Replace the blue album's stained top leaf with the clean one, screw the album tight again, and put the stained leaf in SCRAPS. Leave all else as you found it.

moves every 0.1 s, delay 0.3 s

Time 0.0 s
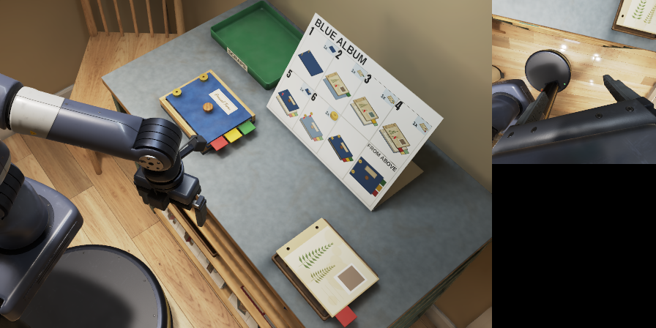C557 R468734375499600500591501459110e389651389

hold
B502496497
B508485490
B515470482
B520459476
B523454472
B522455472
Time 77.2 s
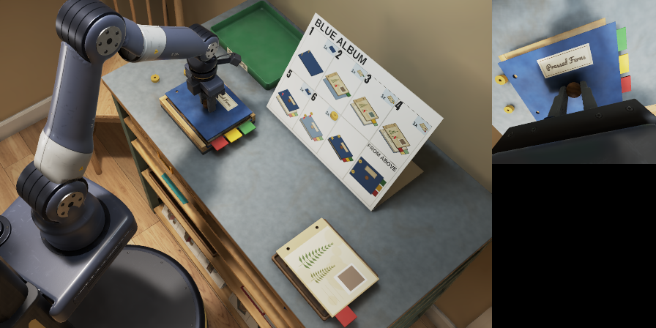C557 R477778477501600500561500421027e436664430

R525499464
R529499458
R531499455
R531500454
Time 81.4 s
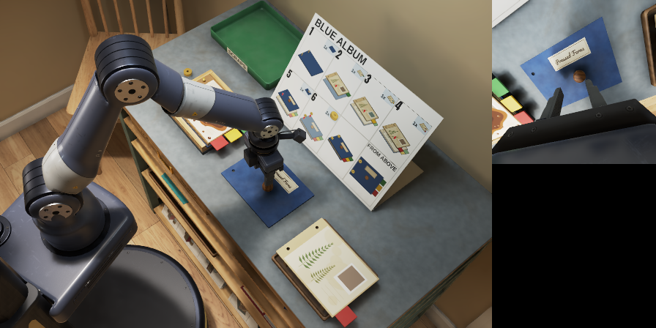C557 R512782426500600500541500409046e454666407

R462499535501553501500
R466499531501548500500
R471500526501541500500
R479500519501529501500
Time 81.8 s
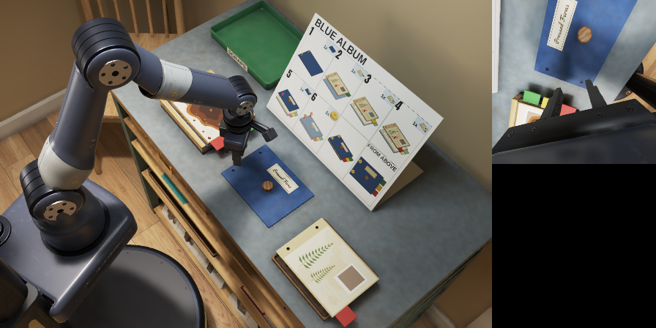C557 R497781440500600499468499405046e445662412

R487499513501518501500
R493500506501509500500
hold
R500499499500500500500
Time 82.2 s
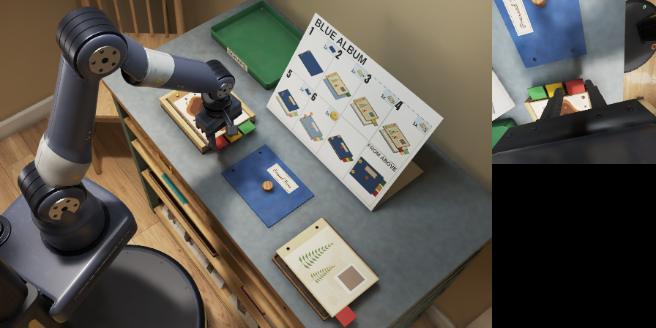C557 R486781451500600500424500435046e439660417

R500499500
hold
hold
hold
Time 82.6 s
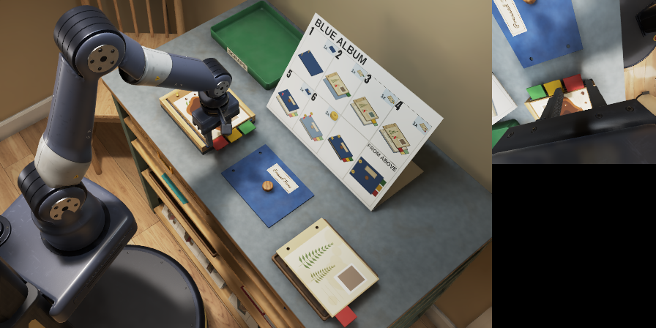C557 R485781452500600500421500439046e438660417

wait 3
R500507499
R500514498
R500515498
R500511499
R500506500
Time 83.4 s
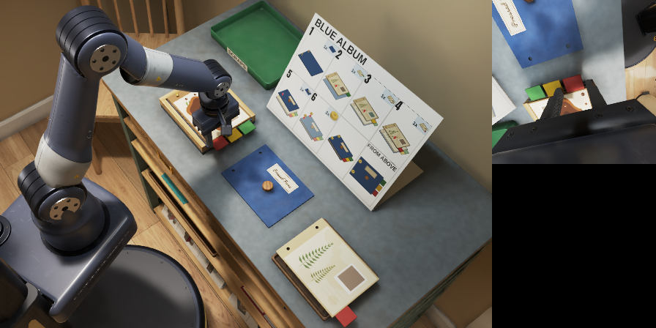C557 R485783452500600500421500439046e439661418

hold
hold
R499500499
R499499499500500501464
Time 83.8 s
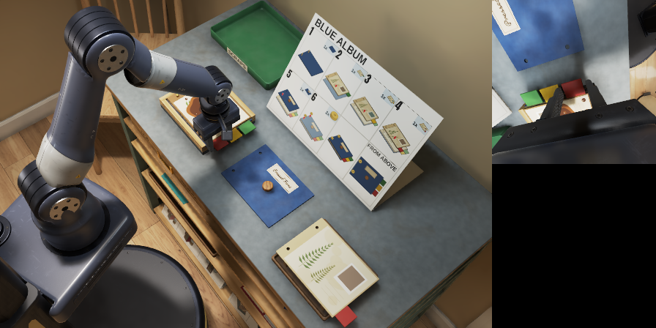C557 R485787451500600500421500439045e442662420

hold
R500499500
hold
hold
hold
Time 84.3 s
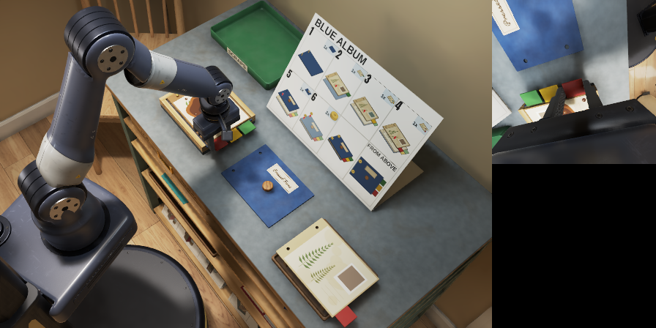C557 R485786451500600500421500439037e442662419

R500494499
R500488499
R500484500
R500484501
R501486505
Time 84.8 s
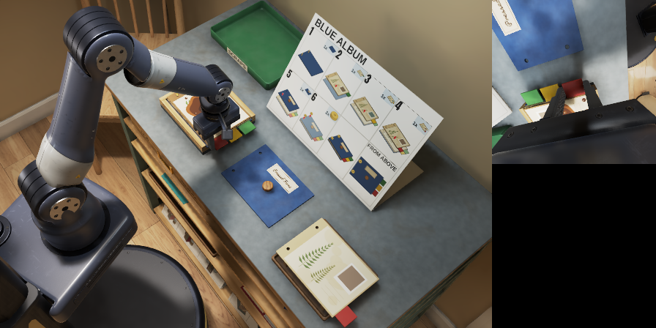C557 R485785451500600500421499438037e441662419

R502487511
R505492522
R507497533
R510500543
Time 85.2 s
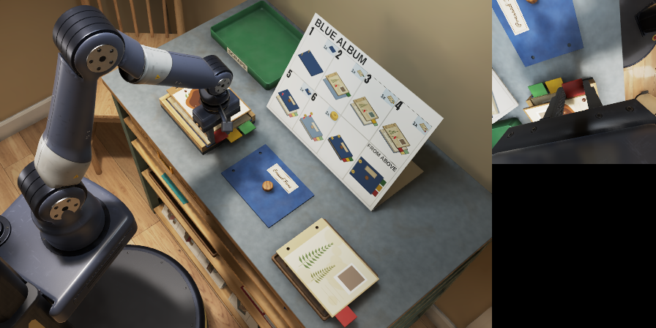C557 R485779453500600500421500439037e438660417

R512499549501500499500
R512499553
R512499554502500499500
R513500553
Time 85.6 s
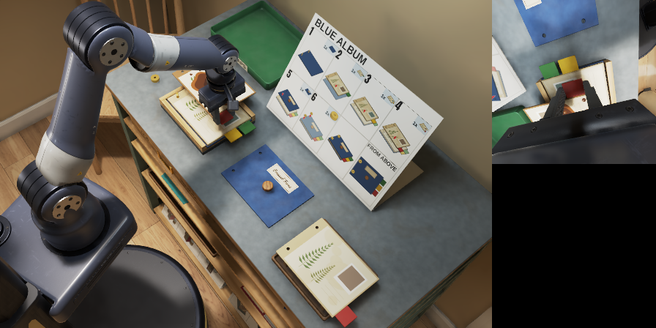C557 R489777468500600499421499439037e440663424

R515499552
R522499549502500499500
R529500544
R536504538
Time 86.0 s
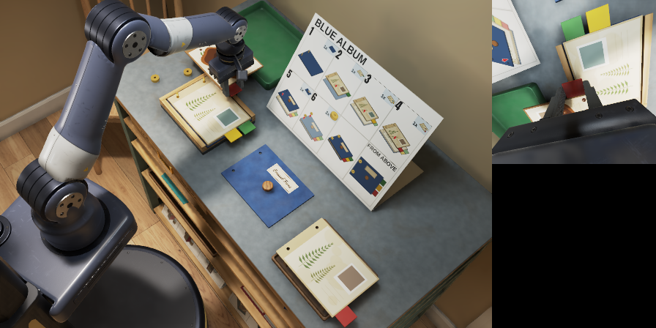C557 R495777492501600500421501439037e445673437

R539508533
R537511527502500499500
R530512521
R521510515
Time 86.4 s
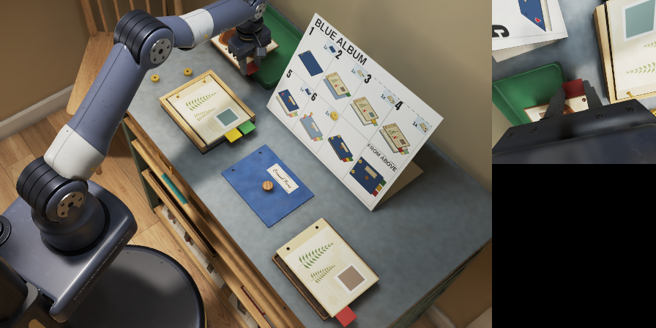C557 R508779511501600501421502439037e453690449

R514507510
R507503505
hold
hold
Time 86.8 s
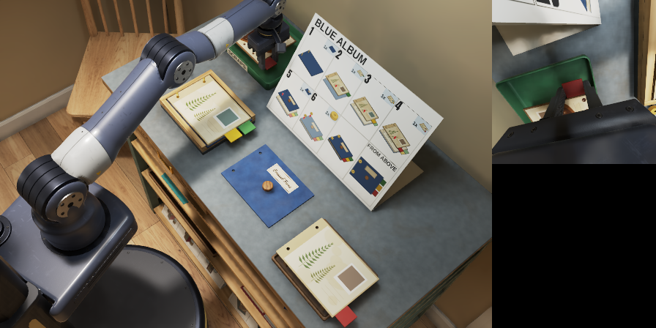C557 R519784520502600502421503439037e461712456

hold
R500499499
hold
hold
hold
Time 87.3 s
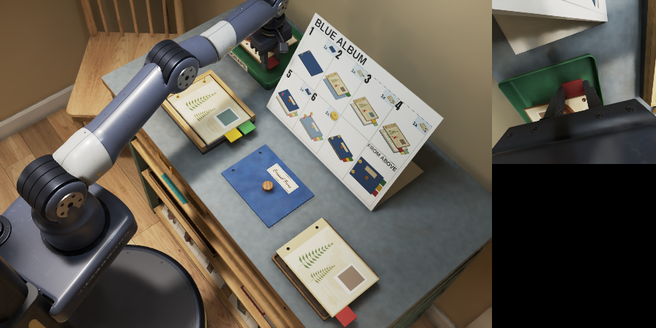C557 R520785521502600502421503439037e462718457

hold
R499505500500499500500
R499512500
R499518500
R500519500
R500515500
R499510500
